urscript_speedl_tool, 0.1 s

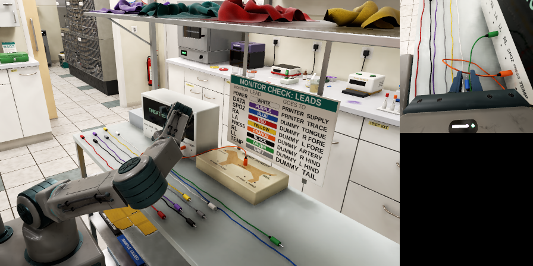R -139 516 1007, -35 82 44, 79 1 62, 19. Base. Camera 1437, 0 40 92, 100 -1 0

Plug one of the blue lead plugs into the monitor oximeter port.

speedl(in_tool([0.013, -0.012, 0.041, -0.02, 0.00, 0.03]), a=5)
rq_move(212)
set_base([0.000, 0.000, 0.00])
